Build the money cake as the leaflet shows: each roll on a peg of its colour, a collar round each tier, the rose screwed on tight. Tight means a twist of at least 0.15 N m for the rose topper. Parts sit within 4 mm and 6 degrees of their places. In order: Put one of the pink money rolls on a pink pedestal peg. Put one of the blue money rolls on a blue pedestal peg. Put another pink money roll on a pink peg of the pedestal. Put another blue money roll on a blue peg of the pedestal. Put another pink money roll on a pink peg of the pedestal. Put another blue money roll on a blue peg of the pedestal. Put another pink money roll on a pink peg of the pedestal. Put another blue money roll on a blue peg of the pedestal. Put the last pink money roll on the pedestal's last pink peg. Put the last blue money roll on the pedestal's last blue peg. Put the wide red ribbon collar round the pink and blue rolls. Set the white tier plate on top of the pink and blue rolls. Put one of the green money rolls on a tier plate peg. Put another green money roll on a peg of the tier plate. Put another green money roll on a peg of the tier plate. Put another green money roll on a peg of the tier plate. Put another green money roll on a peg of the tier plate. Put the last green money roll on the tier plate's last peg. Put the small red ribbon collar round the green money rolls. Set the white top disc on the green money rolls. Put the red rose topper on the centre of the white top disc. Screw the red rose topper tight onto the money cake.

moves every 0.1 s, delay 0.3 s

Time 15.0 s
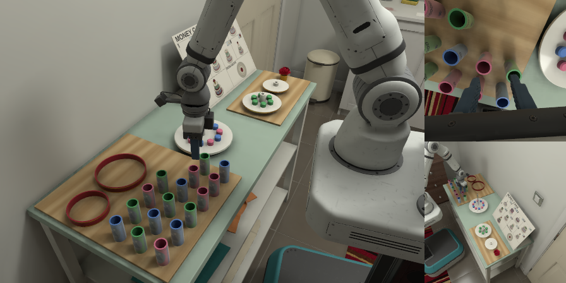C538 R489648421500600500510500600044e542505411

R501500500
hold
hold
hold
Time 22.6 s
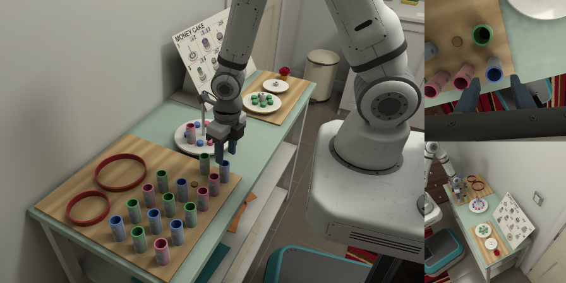C538 R509652423500600500564500577044e545504413

R501517498
R501519499
R501516499
R502509500
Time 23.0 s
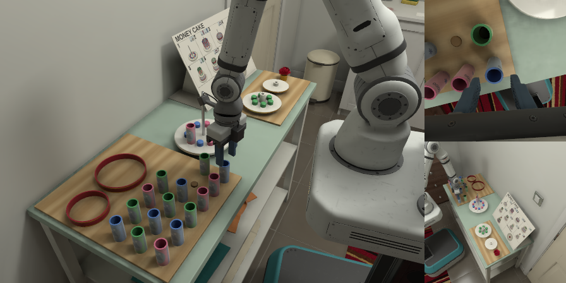C538 R510654422500600500564500577044e544504414

hold
hold
hold
R501501499500501500480
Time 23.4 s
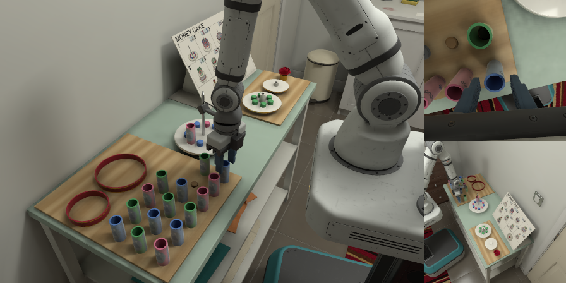C538 R509660422500600500564500577044e537509415

hold
hold
R501500500
hold
hold
